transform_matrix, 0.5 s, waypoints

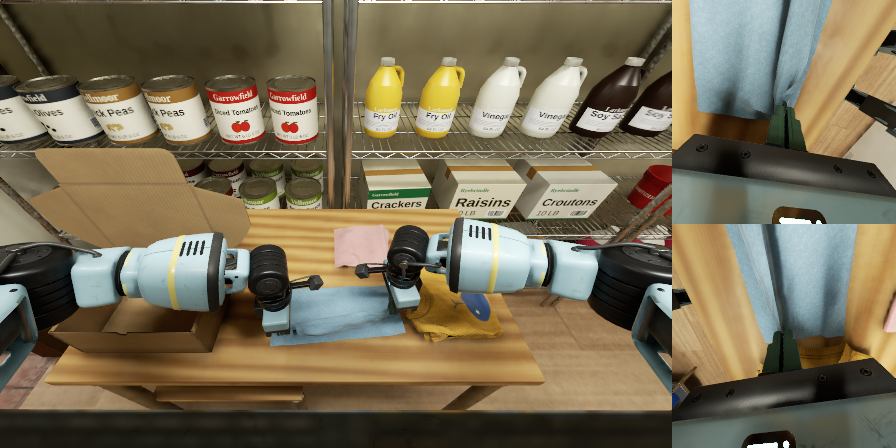R 419 -139 852, -5 0 -100, 99 13 -5, 2. L 371 121 849, -5 -1 -100, -99 -13 5, 2. Base. Head 0 44. Camera 106 0 1439, 72 0 -69, 0 -100 0
right matrix: -0.134 0.990 -0.052 0.419 0.991 0.134 -0.004 -0.139 0.003 -0.052 -0.999 0.852; gripper: 0.002
left matrix: 0.131 -0.990 -0.050 0.371 -0.991 -0.131 -0.005 0.121 -0.001 0.050 -0.999 0.849; gripper: 0.002
base: 0.000 0.000 0.000
head: 0.001 0.768

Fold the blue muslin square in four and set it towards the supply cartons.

right matrix: -0.135 0.961 -0.241 0.420 0.991 0.131 -0.031 -0.137 0.002 -0.243 -0.970 0.852; gripper: 0.000
left matrix: 0.132 -0.962 -0.238 0.372 -0.991 -0.127 -0.033 0.117 0.001 0.240 -0.971 0.850; gripper: 0.004
base: -0.001 0.000 0.000
head: 0.001 0.767
